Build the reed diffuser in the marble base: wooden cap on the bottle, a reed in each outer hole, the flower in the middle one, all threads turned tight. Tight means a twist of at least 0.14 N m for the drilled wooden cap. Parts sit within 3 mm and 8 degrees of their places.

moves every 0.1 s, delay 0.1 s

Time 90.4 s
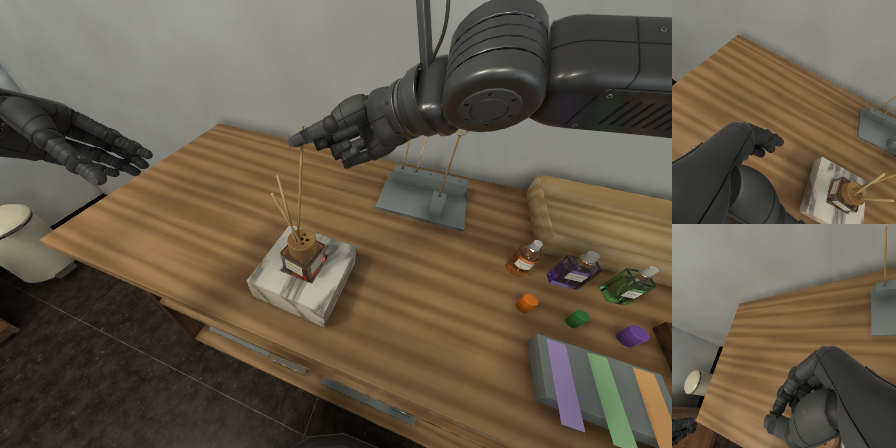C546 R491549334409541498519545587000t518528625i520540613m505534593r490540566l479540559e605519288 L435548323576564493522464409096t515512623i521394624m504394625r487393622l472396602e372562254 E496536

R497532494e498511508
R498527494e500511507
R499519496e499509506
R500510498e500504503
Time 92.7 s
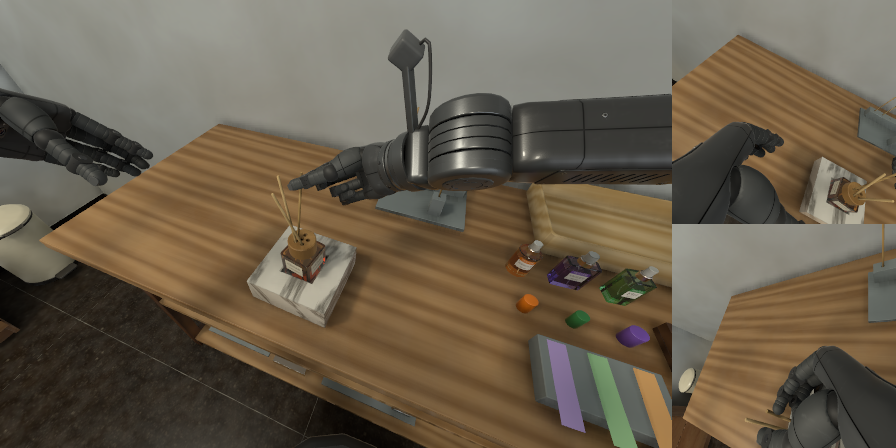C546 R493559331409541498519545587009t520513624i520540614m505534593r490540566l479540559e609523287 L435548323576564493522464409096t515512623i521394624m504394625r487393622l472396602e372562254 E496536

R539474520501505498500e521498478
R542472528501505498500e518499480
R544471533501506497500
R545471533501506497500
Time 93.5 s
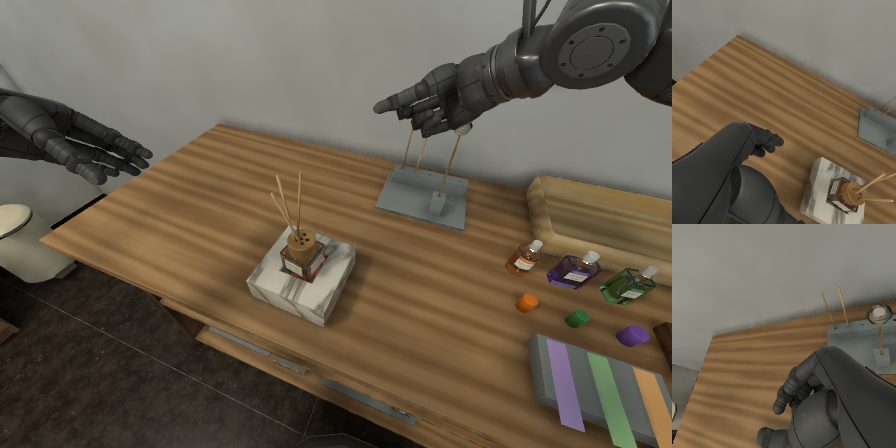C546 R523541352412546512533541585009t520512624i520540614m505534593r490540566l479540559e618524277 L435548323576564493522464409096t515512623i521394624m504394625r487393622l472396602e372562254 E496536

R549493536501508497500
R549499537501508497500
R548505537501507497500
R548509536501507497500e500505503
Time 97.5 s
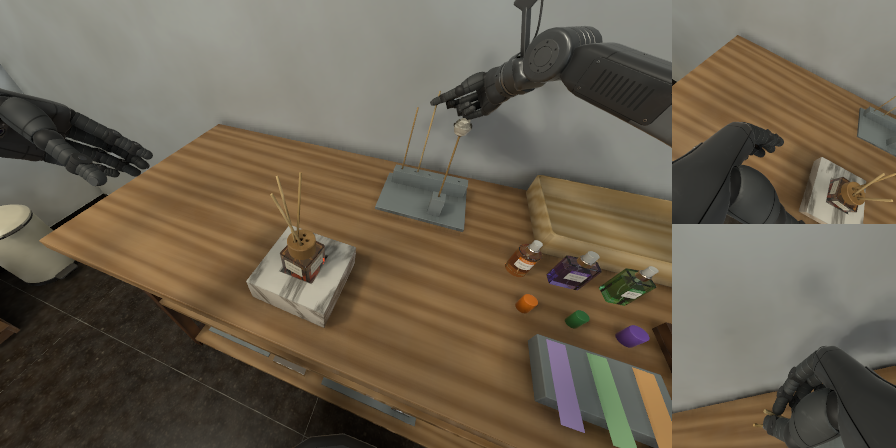C546 R560558403422554532556535575000t518527625i520539614m505534593r490540566l479540559e607534293 L435548323576564493522464409096t515512623i521394624m504394625r487393622l472396602e372562254 E496536

hold
R500498499
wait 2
R496495492501499500500e503495497
R491490485502497501500e506494492
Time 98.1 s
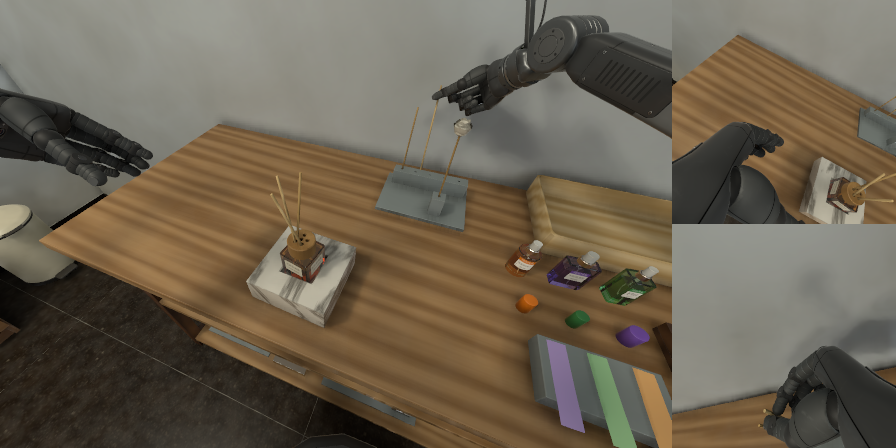C546 R560556403422554532556535575000t518527625i520539614m505534593r490540566l479540559e607533293 L435548323576564493522464409096t515512623i521394624m504394625r487393622l472396602e372562254 E496536

R483482474502495502500e512490486
R477479466502493502500
R471474460503491503500
R469476456504490503500
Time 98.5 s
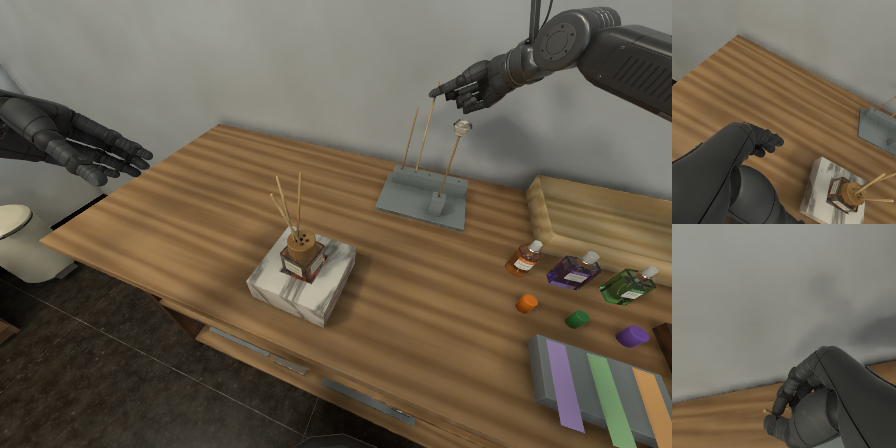C546 R553550393419551528549534580000t518527625i520539614m505534593r490540566l479540559e612530287 L435549323576564493522464409096t515512623i521394624m504394625r487393622l472396602e372562254 E496536

R468478455504490503500
R468480453504490503500
R467484453503490504500e512497484
R466487452503490504500e510496485
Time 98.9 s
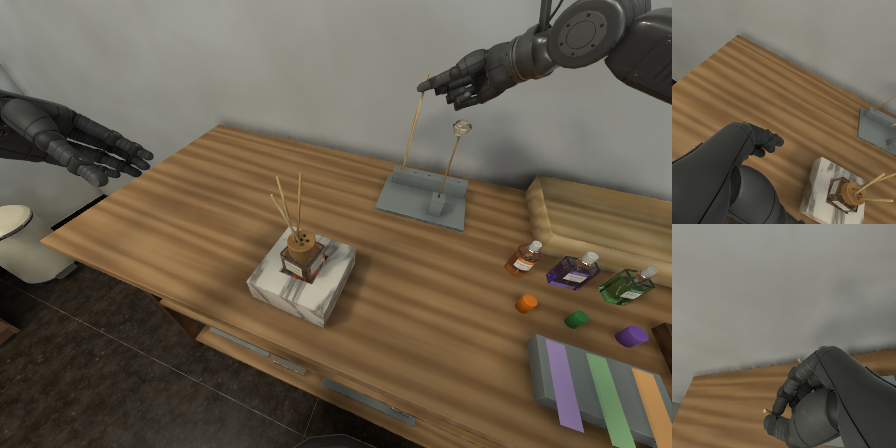C546 R540542376414546520537531587000t518527625i520539614m505534593r490540566l479540559e618529280 L435549323576564493522464409096t515512623i521394624m504394625r487393622l472396602e372562254 E496536

R465491452503490503500
R465493451504490503500
R466495451504490503500
R466496451503490504500
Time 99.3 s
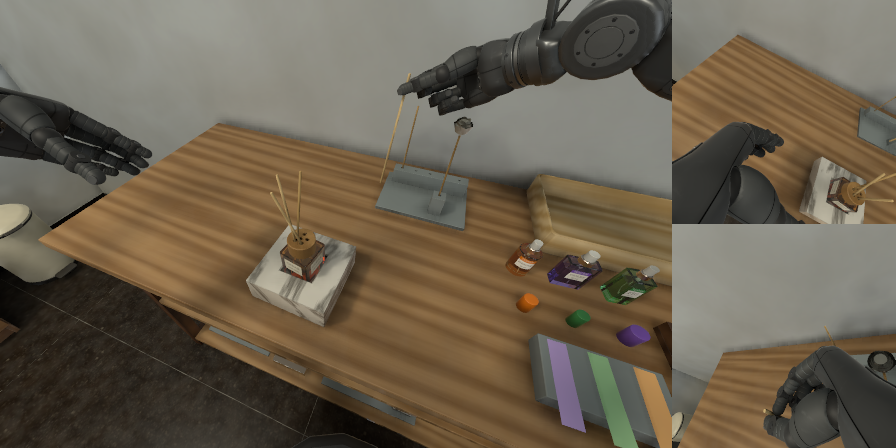C546 R527538357410542511525528593000t518527625i520539614m505534593r490540566l479540559e621527275 L435548323576564493522464409096t515512623i521394624m504394625r487393622l472396602e372562254 E496536

R465497451503490503500e502496495
R466497453503491503500e500493496
R467498457503491503500
R469501463503492503500
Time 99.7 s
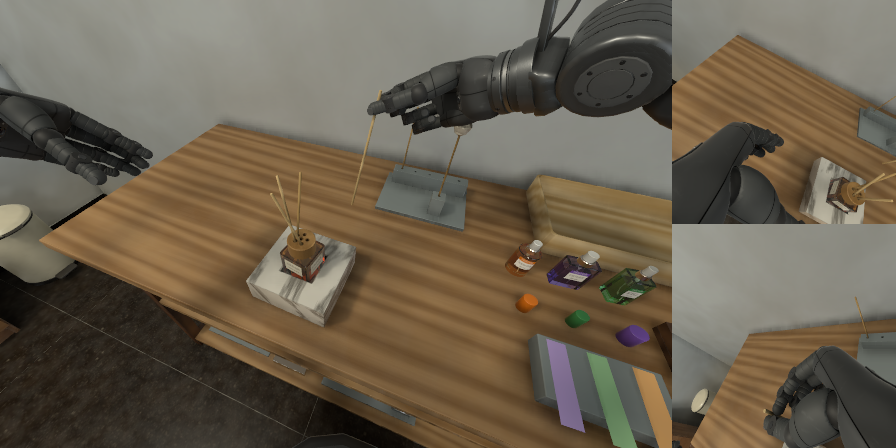C546 R513537338407538502512525596000t518527625i520539614m505534593r490540566l479540559e622526274 L435548323576564493522464409096t515512623i521394624m504394625r487393622l472396602e372562254 E496536

R471503472
R474504480
R477504486
R481504490
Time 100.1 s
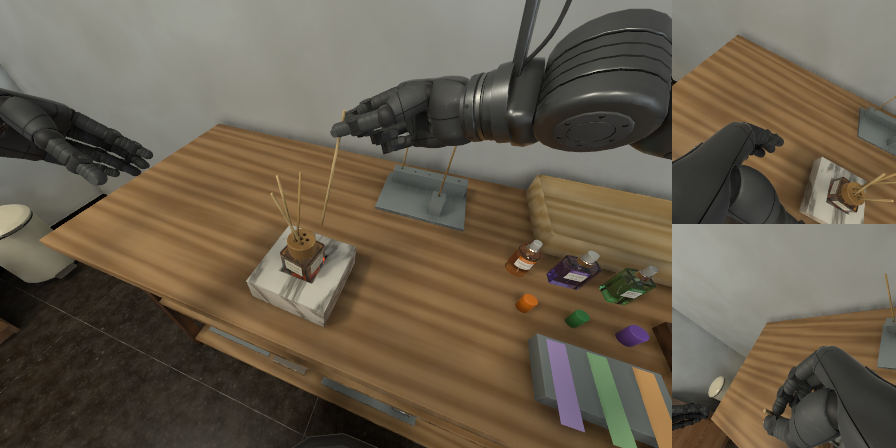C546 R502539328407536497506523597000t518527625i520539614m505534593r490540566l479540559e618523277 L435548323576564493522464409096t515512623i521394624m504394625r487393622l472396602e372562254 E496536

R489503494
hold
hold
R501499499
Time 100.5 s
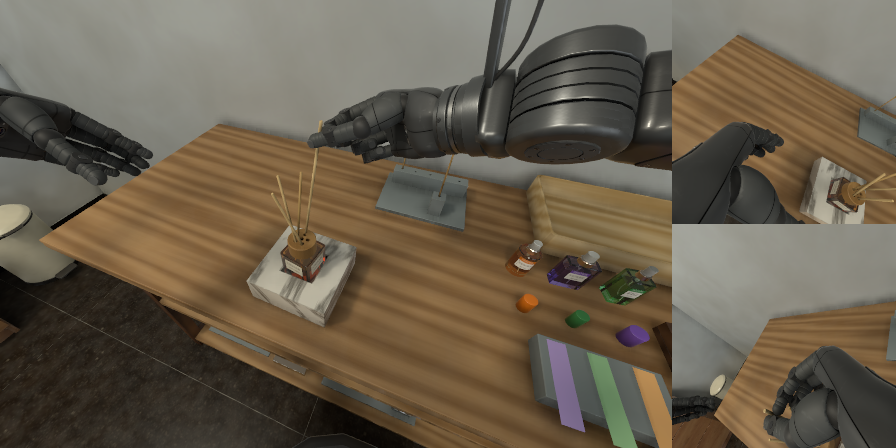C546 R498540326407536497506523597000t518527625i520539614m505534593r490540566l479540559e616523279 L435548323576564493522464409096t515512623i521394624m504394625r487393622l472396602e372562254 E496536

hold
R500499500
R500500501e499496499
R500501502e499497500
R500502501
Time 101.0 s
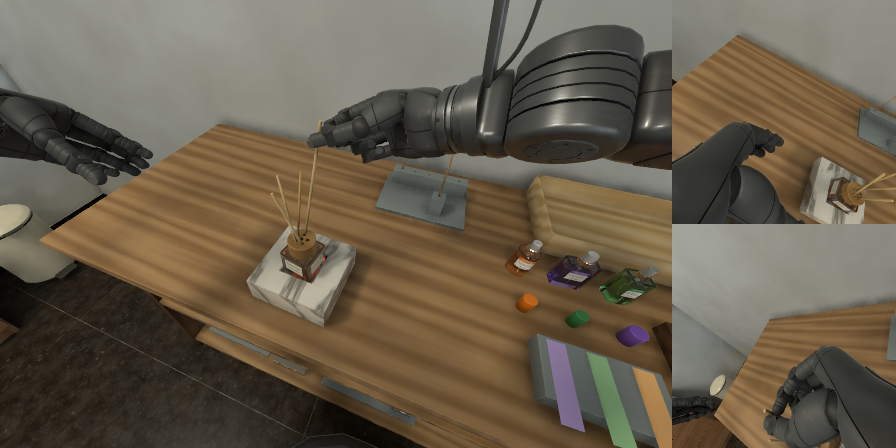C546 R498540327407536497506523597000t518527625i520539614m505534593r490540566l479540559e616522279 L435548323576564493522464409096t515512623i521394624m504394625r487393622l472396602e372562254 E496536

R500502500
R500503499
R500504499
R500505499
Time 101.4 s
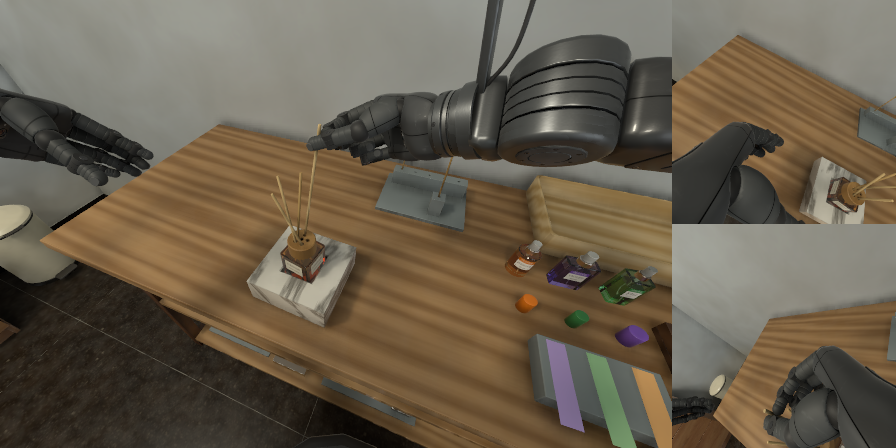C546 R498542327407536497506523597000t518527625i520539614m505534593r490540566l479540559e615523280 L435549323576564493522464409096t515512623i521394624m504394625r487393622l472396602e372562254 E496536

R501504499
hold
hold
hold
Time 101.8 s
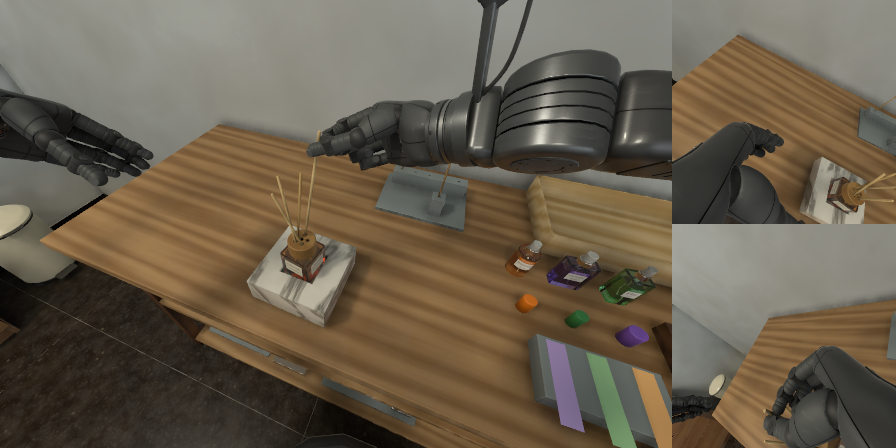C546 R498543327407536497506523597000t518527625i520539614m505534593r490540566l479540559e615523280 L435549323576564493522464409096t515512623i521394624m504394625r487393622l472396602e372562254 E496536

R500504499
R499510499
R497520500
R496527501
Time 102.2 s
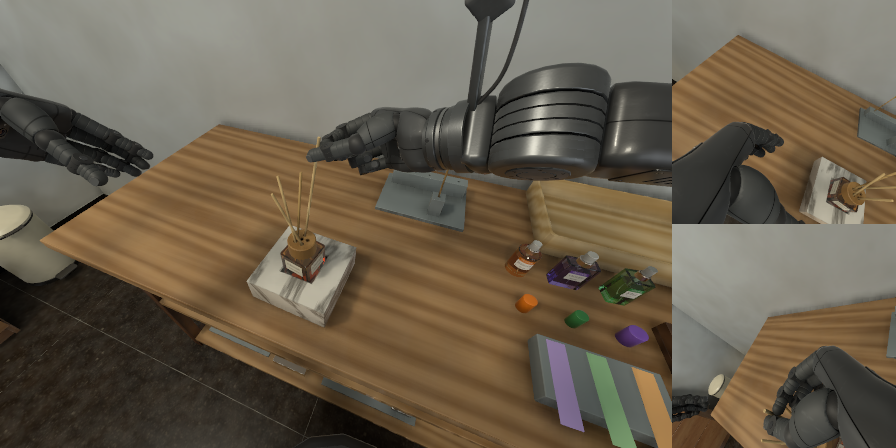C546 R497547328407536497506523597000t518527625i520539614m505534593r490540566l479540559e615525282 L435549323576564493522464409096t515512623i521394624m504394625r487393622l472396602e372562254 E496536

R495533501
R495532501e496516512
R496526501e497514510
R498518500
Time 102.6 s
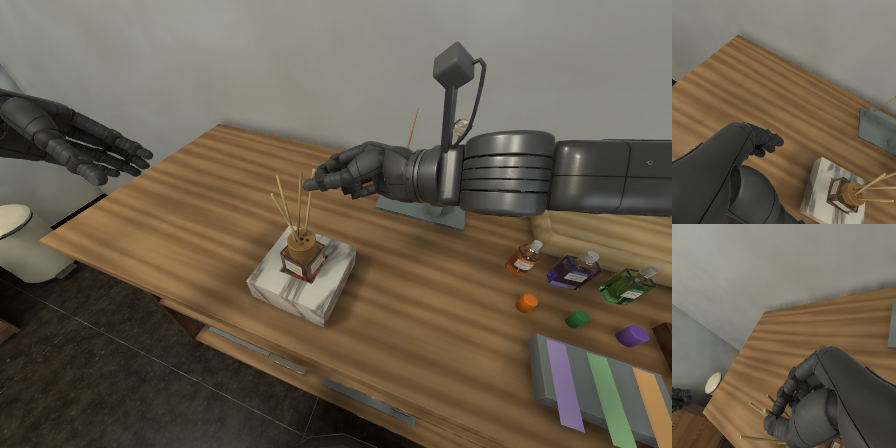C546 R495559328407536497506523597000t518527625i520539614m505534593r490540566l479540559e614532286 L435548323576564493522464409096t515512623i521394624m504394625r487393622l472396602e372562254 E496536

R499509499
hold
hold
hold
Rt505482499i500501500
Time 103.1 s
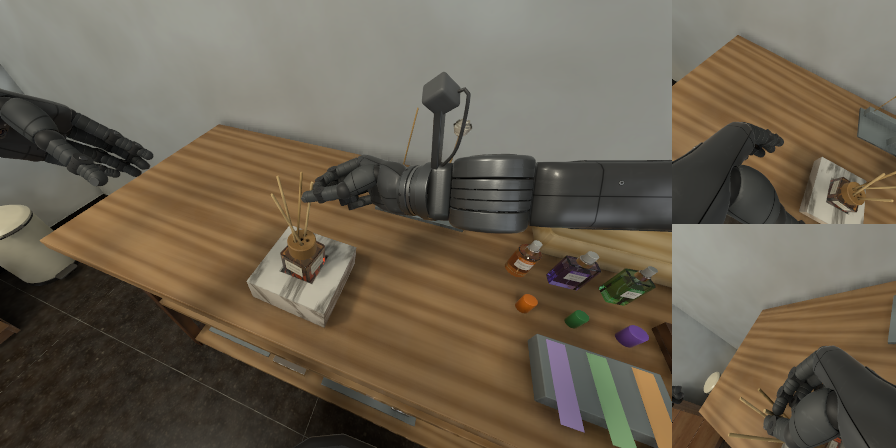C546 R494562328407536497506523597000t518527625i520539614m505534593r490540566l479540559e613534288 L435549323576564493522464409096t515512623i521394624m504394625r487393622l472396602e372562254 E496536

Rt509477499i500501501
Rt509479498
Rt500491499
Rt495503500
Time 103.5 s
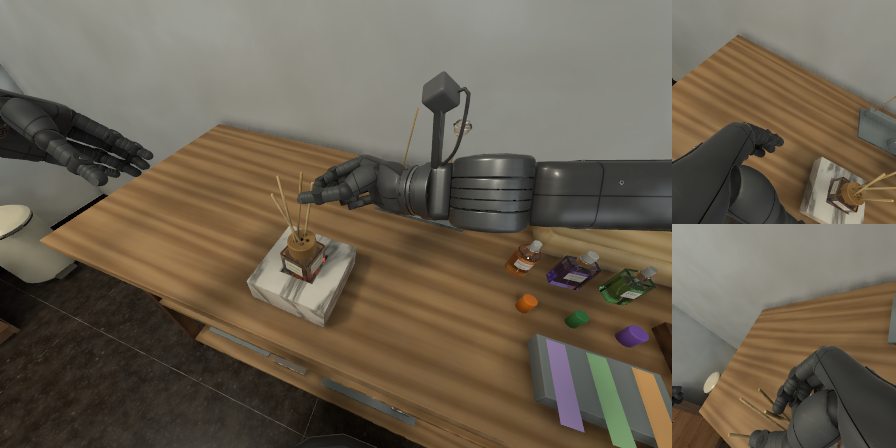C546 R494562328407536497506523597017t527505624i520540614m505534593r490540566l479540559e613534288 L435549323576564493522464409096t515512623i521394624m504394625r487393622l472396602e372562254 E496536

Rt494507501i500499499
hold
Rt498504500
hold
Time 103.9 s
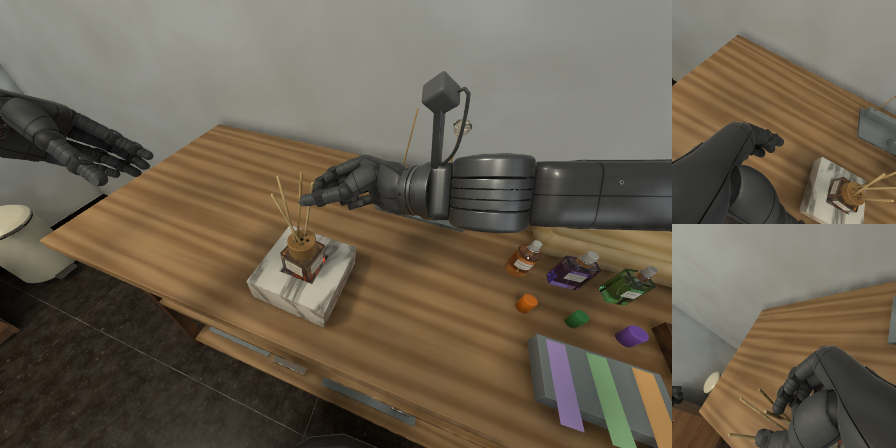C546 R494562328407536497506523597010t520511625i520539614m505534593r490540566l479540559e613534288 L435549323576564493522464409096t515512623i521394624m504394625r487393622l472396602e372562254 E496536

Rt500501500
hold
hold
hold
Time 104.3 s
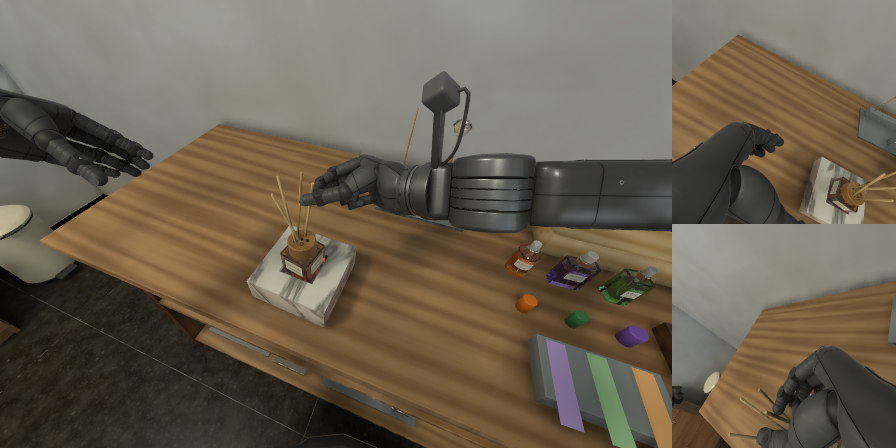C546 R494562328407536497506523597009t520512624i520539614m505534593r490540566l479540559e613534288 L435549323576564493522464409096t515512623i521394624m504394625r487393622l472396602e372562254 E496536

hold
R502499499
R509495496
R517490495
R526484502500501499500
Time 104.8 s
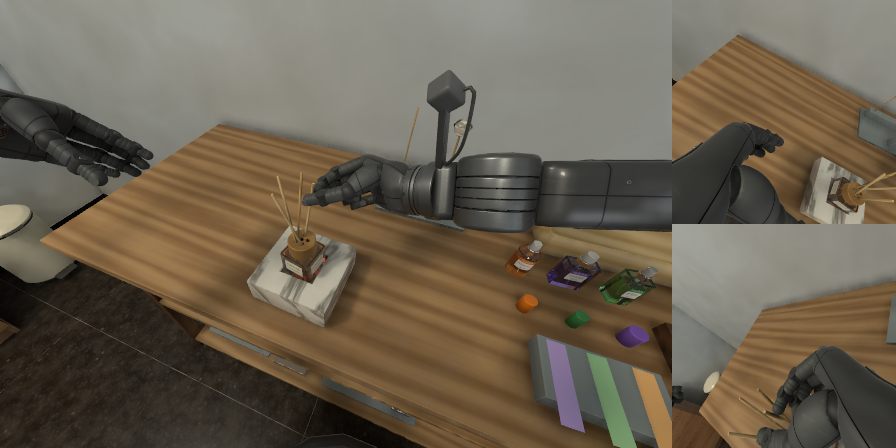C546 R497560327407536497506523597009t520512624i520539614m505534593r490540566l479540559e616533285 L435549323576564493522464409096t515512623i521394624m504394625r487393622l472396602e372562254 E496536

R531481514499503498500
R534479529498504498500e510484479
R535479539497505497500e505485485
R536478545497506497500
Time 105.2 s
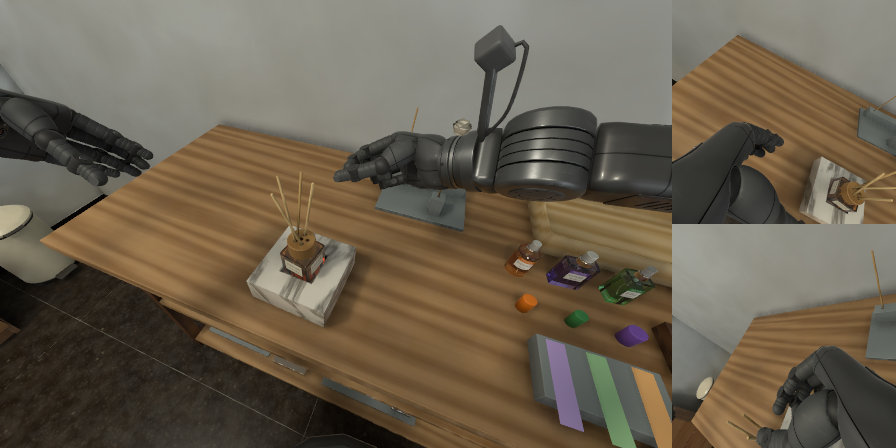C546 R509553337408538501511525596009t520512624i520539614m505534593r490540566l479540559e621528277 L435548323576564493522464409096t515512623i521394624m504394625r487393622l472396602e372562255 E496536

R536479545497506497500
R536482545497506497500
R537485545497506496500
R537489546497506496500
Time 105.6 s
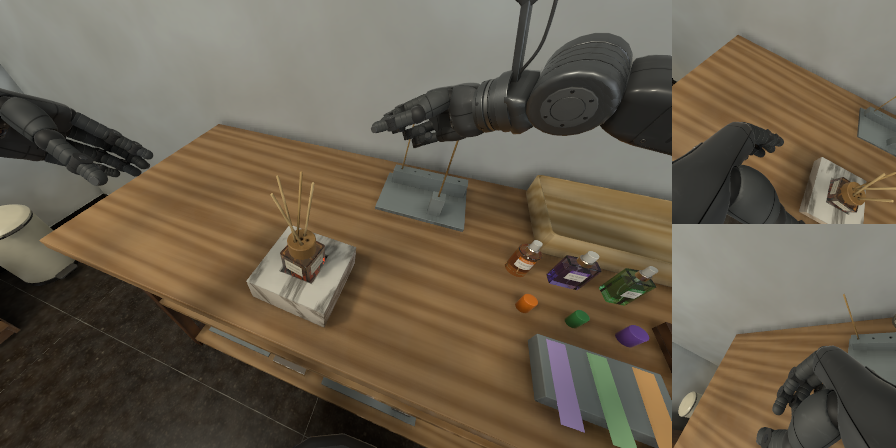C546 R523546356410542506520529594009t520512624i520539614m505534593r490540566l479540559e620528277 L435548323576564493522464409096t515512623i521394624m504394625r487393622l472396602e372562254 E496536

R537494546497507496500e492499510
R538499547497507497500e490499512
R537504546497507496500
R538508547497506497500
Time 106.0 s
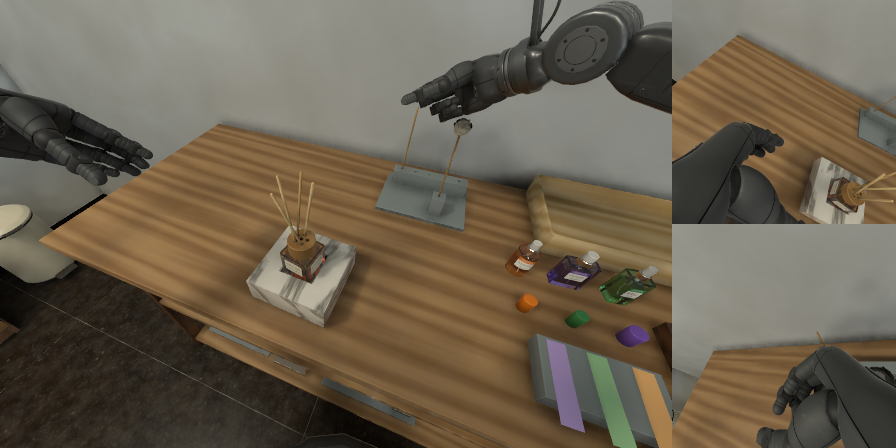C546 R538546374413547512529532590009t520512624i520539614m505534593r490540566l479540559e617528281 L435548323576564493522464409096t515512623i521394624m504394625r487393622l472396602e372562254 E496536

R536511546497506496500
R537514546497507497500
R534515545497507497500
R525524542498506497500
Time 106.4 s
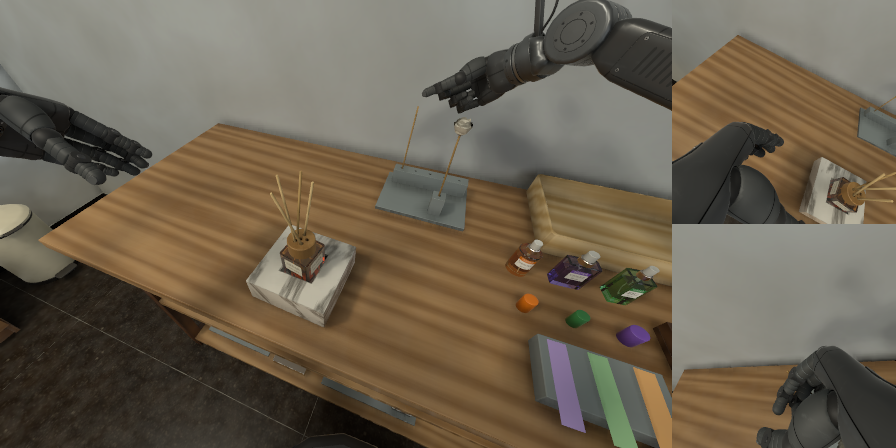C546 R552551392416551516538534586009t520512624i520539614m505534593r490540566l479540559e610532289 L435548323576564493522464409096t515512623i521394624m504394625r487393622l472396602e372562254 E496536

R512532537499504498500e475514524
R499536526
R491531518
R488523511
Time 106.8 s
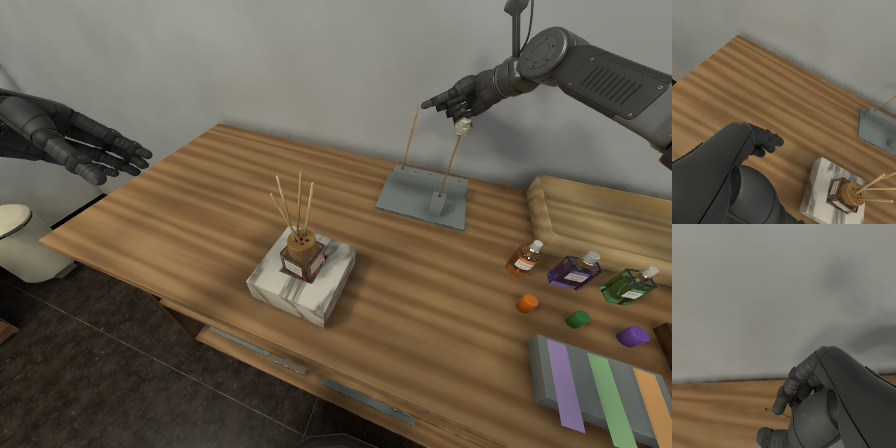C546 R554565404417553518541535584009t520512624i520539614m505534593r490540566l479540559e602538297 L435548323576564493522464409096t515512623i521394624m504394625r487393622l472396602e372562254 E496536

R489514509
R493506505
hold
hold
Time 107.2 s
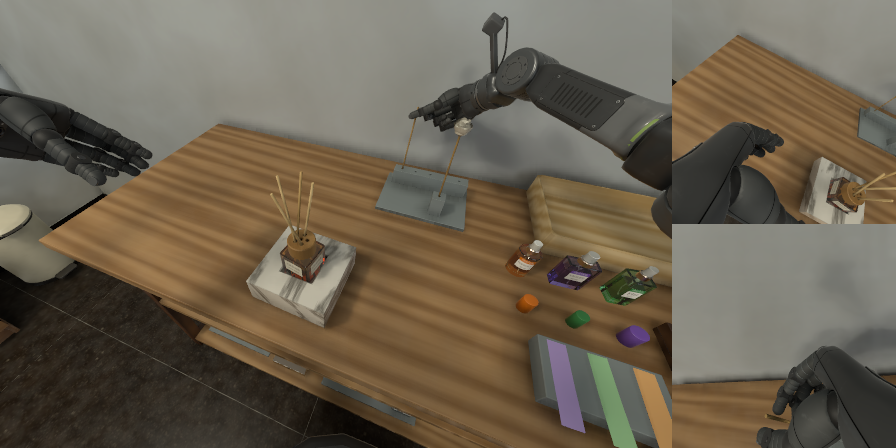C546 R550569407417553519541535584009t520512624i520539614m505534593r490540566l479540559e599540300 L435548323576564493522464409096t515512623i521394624m504394625r487393622l472396602e372562254 E496536

hold
Rt500516500
R501499499
hold
hold
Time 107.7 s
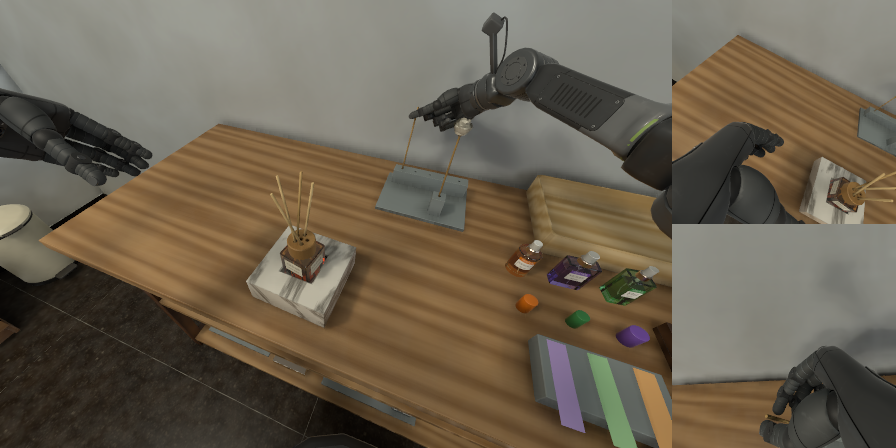C546 R551569407417553519541534584000t520525625i520539614m505534593r490540566l479540559e599540300 L435548323576564493522464409096t515512623i521394624m504394625r487393622l472396602e372562254 E496536

Rt499505500
Rt498506499
Rt498508499
hold
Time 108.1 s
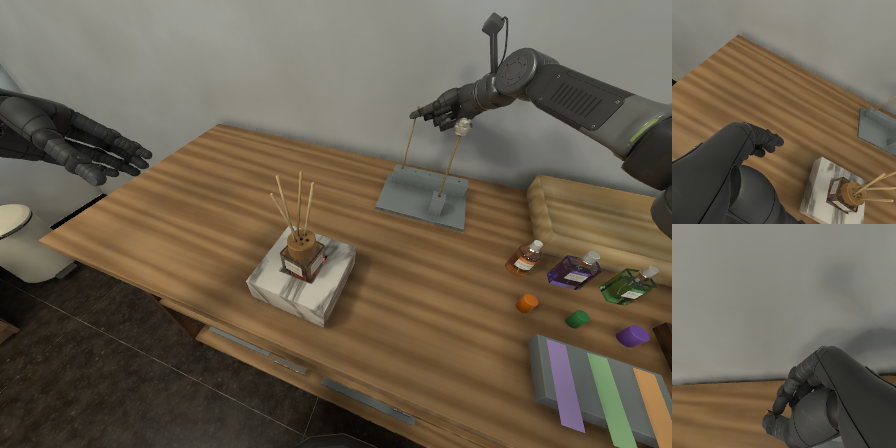C546 R551569407417553519541534584000t519527625i520540614m505534593r490540566l479540559e599540300 L435548323576564493522464409096t515512623i521394624m504394625r487393622l472396602e372562254 E496536

Rt499506499i500498499
Rt500504499i500497499
hold
hold
R500493499
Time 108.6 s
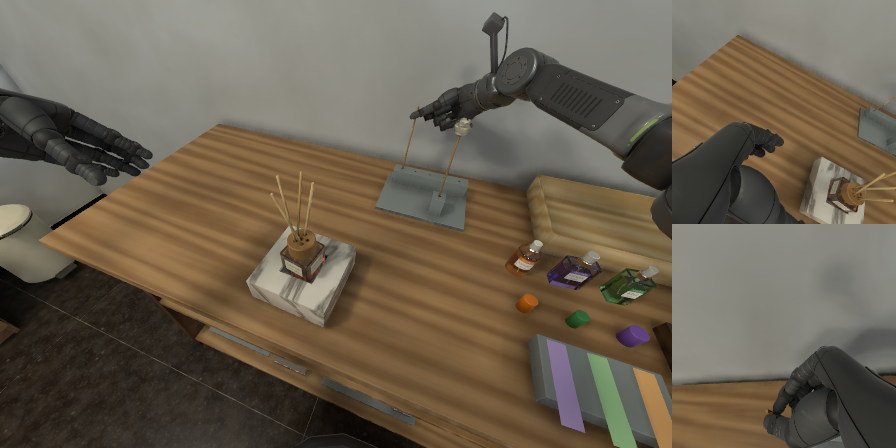C546 R551569407417553519541535584000t519527625i520540615m505534593r490540566l479540559e599540300 L435548323576564493522464409096t515512623i521394624m504394625r487393622l472396602e372562254 E496536

R500486499
R500476499
R501472498
R501472498
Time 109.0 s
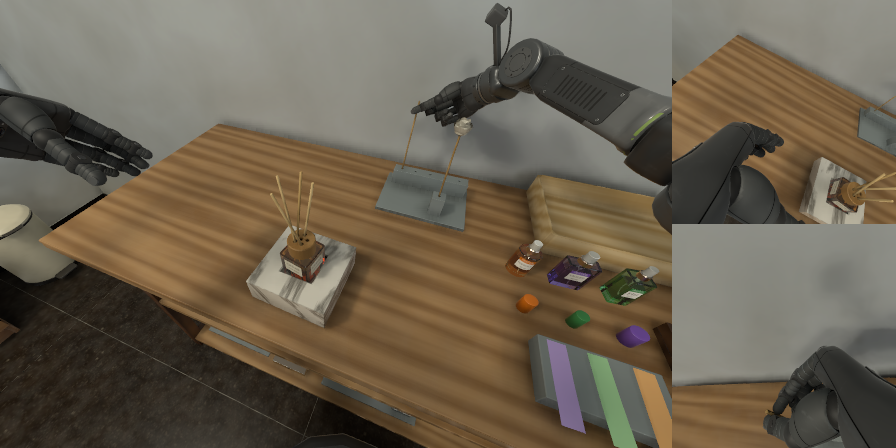C546 R551563407417553519541535584000t519527625i520540615m505534593r490540566l479540559e598537300 L435548323576564493522464409096t515512623i521394624m504394625r487393622l472396602e372562254 E496536

R501478499
R500488499
R500495499
hold
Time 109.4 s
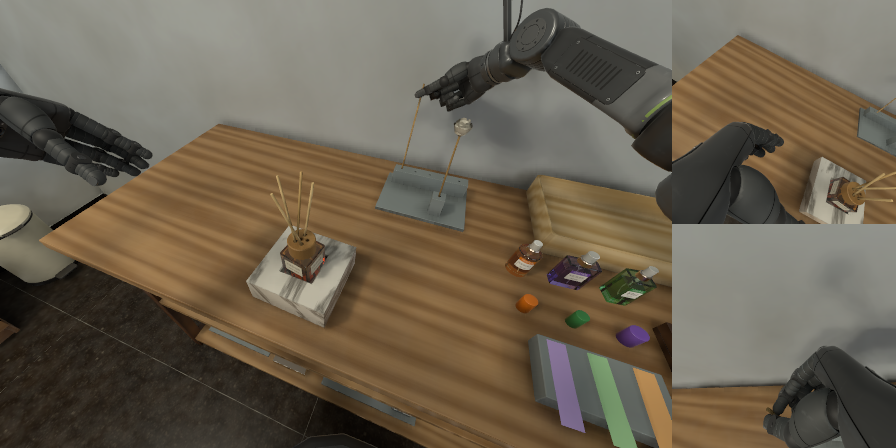C546 R551556407417553519541535584000t519527625i520540615m505534593r490540566l479540559e597535300 L435548323576564493522464409096t515512623i521394624m504394625r487393622l472396602e372562254 E496536

hold
hold
R496494491501499499500e504493497
R491489482502498499500e512488490
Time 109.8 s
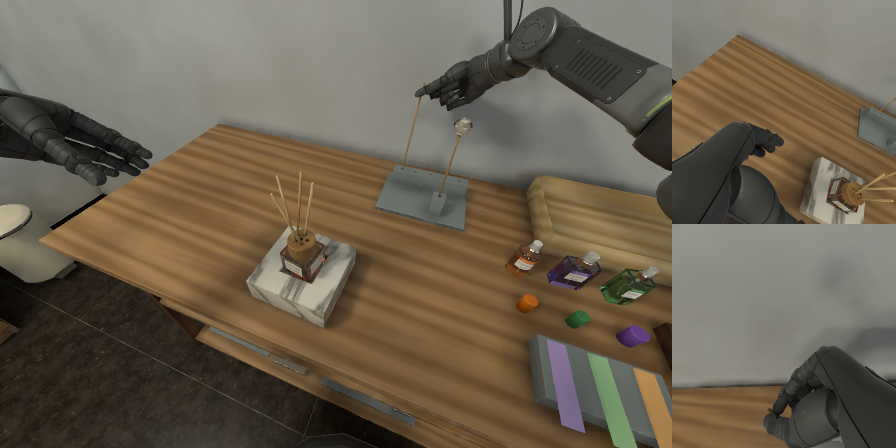C546 R551556407417553519541535584000t519527625i520540615m505534593r490540566l479540559e597535300 L435548323576564493522464409096t515512623i521394624m504394625r487393622l472396602e372562254 E496536

R484482469503495499500
R479478459503493499500
R475475453504492499500
R473475450505492499500
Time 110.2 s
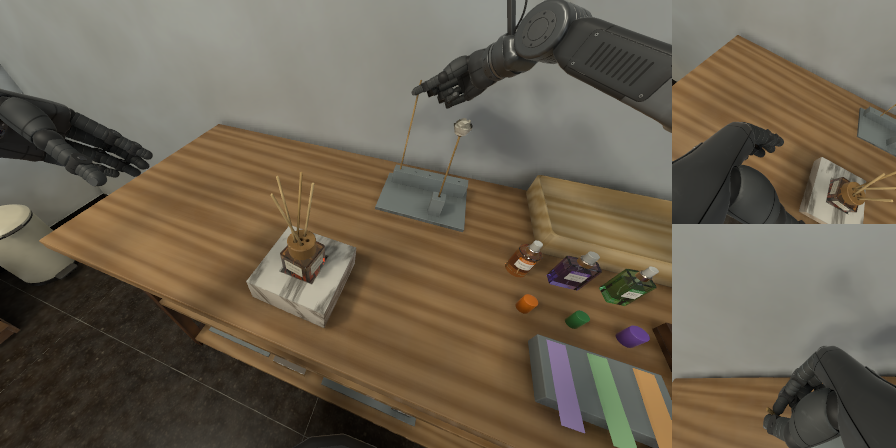C546 R544550395417554515536530588000t519527625i520540615m505534593r490540566l479540559e606529292 L435548323576564493522464409096t515512623i521394624m504394625r487393622l472396602e372562254 E496536

R473477448505492499500e520485475
R473479446505491499500
R473482444505491499500
R474485444505491499500
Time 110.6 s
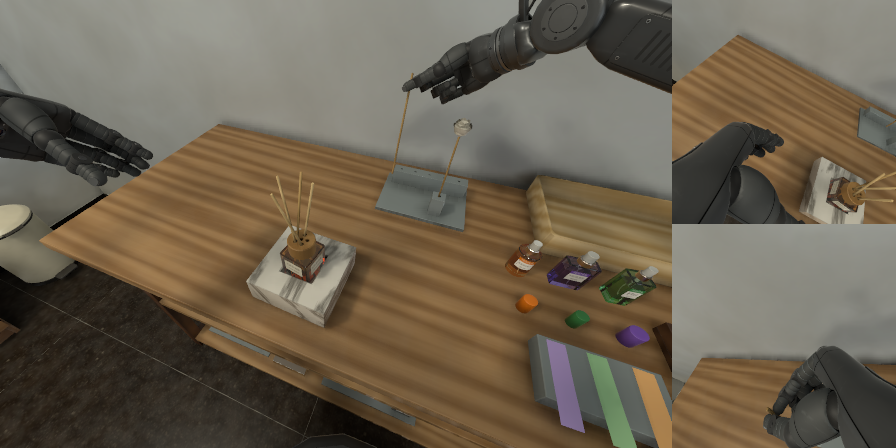C546 R535542377417554511528524593000t519527625i520540615m505534593r490540566l479540559e612525284 L435548323576564493522464409096t515512623i521394624m504394625r487393622l472396602e372562254 E496536

R475488443505491499500e513493480
R475491443504491498500
R476494442504491498500
R476495442505491499500
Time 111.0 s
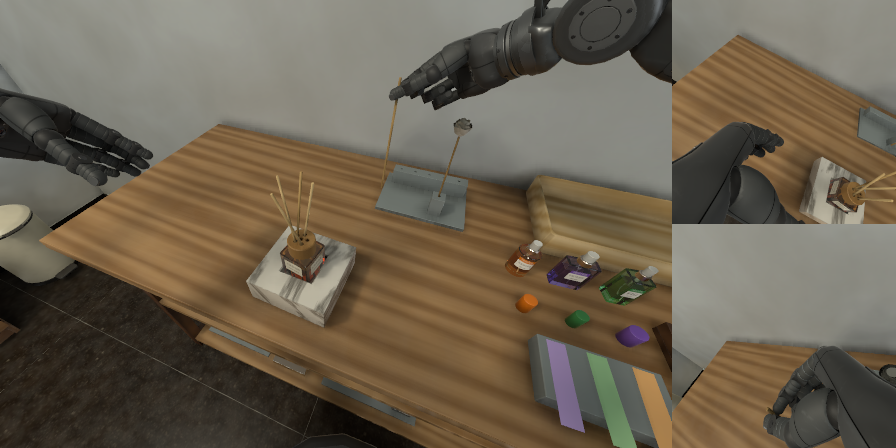C546 R524537353417555505517517597000t519527625i520540615m505534593r490540566l479540559e619522275 L435548323576564493522464409096t515512623i521394624m504394625r487393622l472396602e372562254 E496536

R477496442505491499500
R476497442505491499500e505495487
R474497443504491499500e501490489
R470497446504491499500
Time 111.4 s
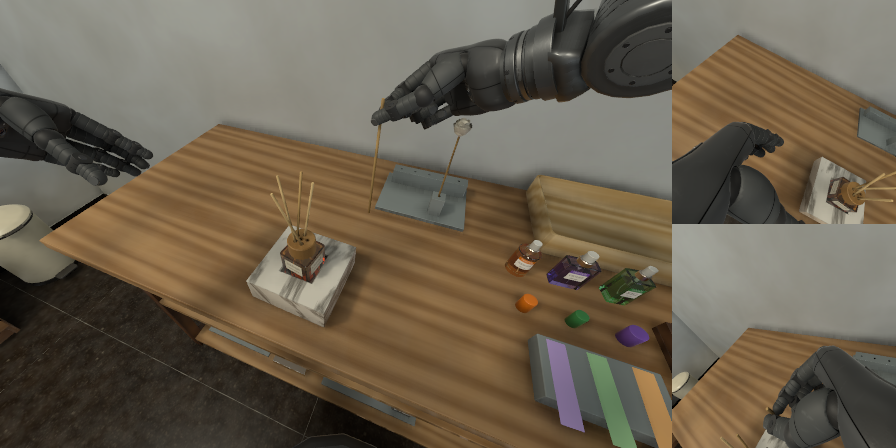C546 R516536333417556500507511599000t519527625i520540615m505534593r490540566l479540559e621521271 L435548323576564493522464409096t515512623i521394624m504394625r487393622l472396602e372562254 E496536

R463497455505491499500
R459500466505492499500
R461503484503494499500
R468505500e475483518
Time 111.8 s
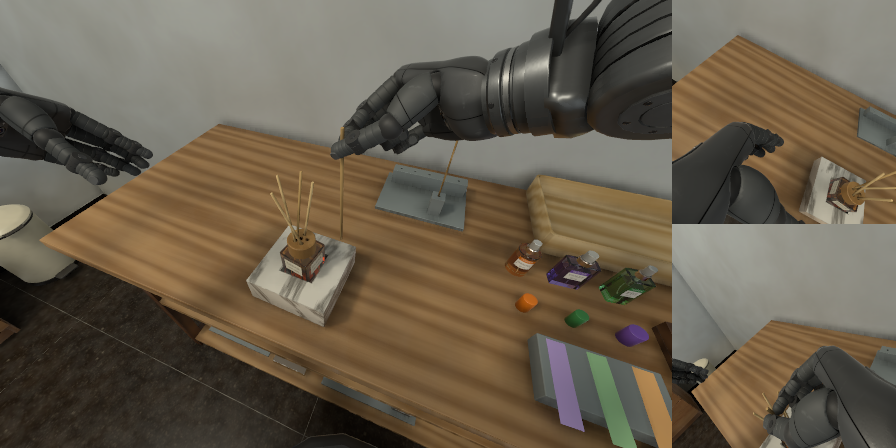C546 R500536315419558494495504600000t519527625i520540615m505534593r490540566l479540559e615513273 L435548323576564493522464409096t515512623i521394624m504394625r487393622l472396602e372562255 E496536

R477506511500498500500
R484506514
R492503509
R498500504
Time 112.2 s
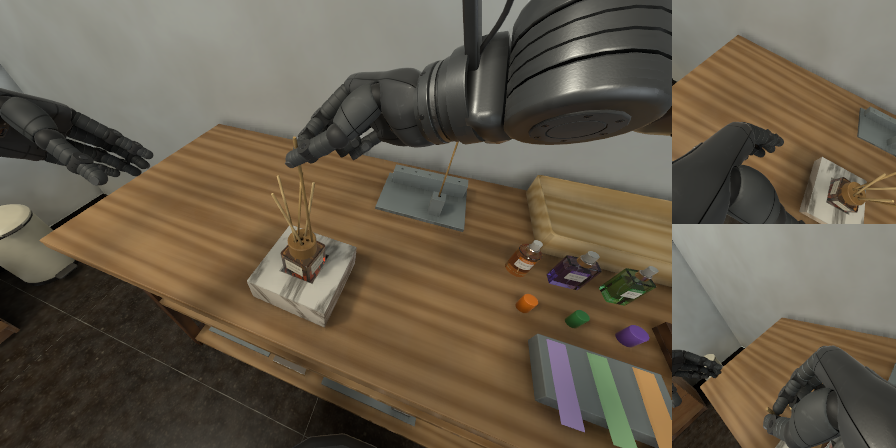C546 R492539317419559492493504600000t519527625i520540615m505534593r490540566l479540559e609510278 L435548323576564493522464409096t515512623i521394624m504394625r487393622l472396602e372562255 E496536

hold
hold
hold
R501500500
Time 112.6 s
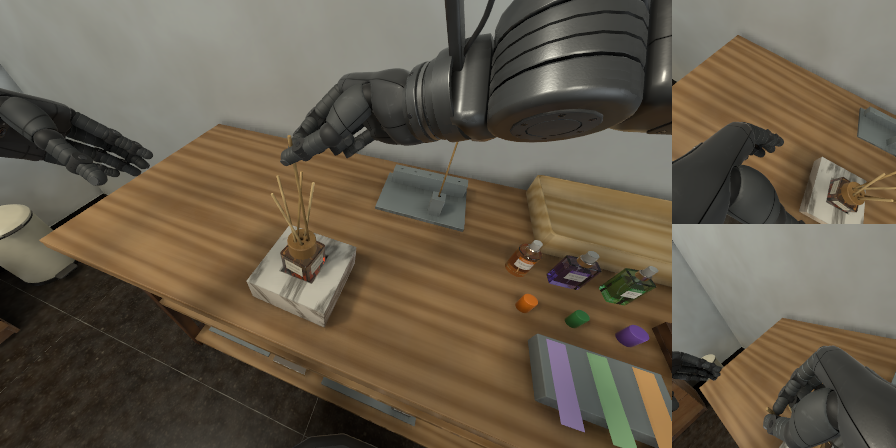C546 R491539319419558492493503600000t519527625i520540615m505534593r490540566l479540559e608510279 L435548323576564493522464409096t515512623i521394624m504394625r487393622l472396602e372562255 E496536

R500500502
R500501502
R500502501
R501503499
